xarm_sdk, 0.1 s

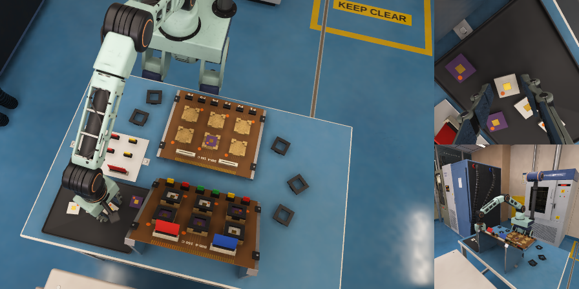R 676 -40 879, 1 0 -100, 93 -36 1, 49. Base. Camera 853 250 1918, -40 -2 -91, -22 97 7
arm.set_servo_cartesian([675.5, -40.4, 879.3, 179.7, -0.3, 68.9])
arm.set_gripper_position(302)
base.move(0.0, 0.0, 0.0)

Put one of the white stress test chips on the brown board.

arm.set_gripper_position(154)
base.move(-0.2, 0.3, 0.0)
